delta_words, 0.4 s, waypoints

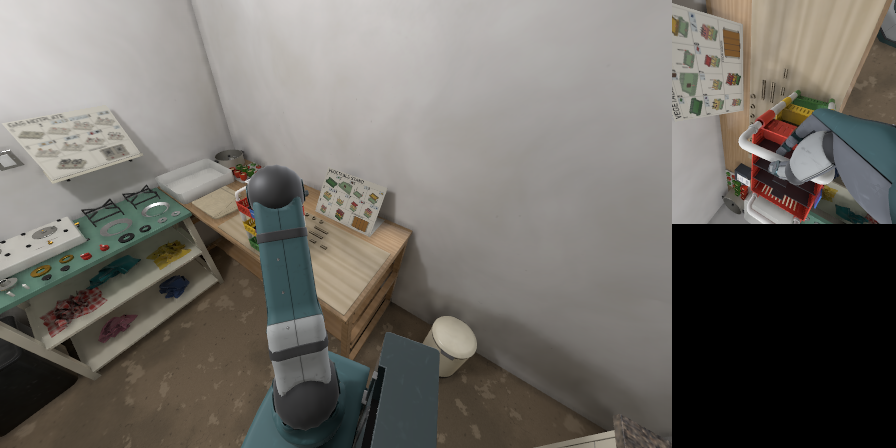R -205 583 807, -33 7 94, 15 99 -2, 2, tips 15 34 124, 16 60 126, 7 44 68. Base. Head -69 41. Camera 957, 0 66 76, 100 0 0

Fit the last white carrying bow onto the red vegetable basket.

R down 11 tipaway 0 close 2t501504499i500495499m500500500 B500500500
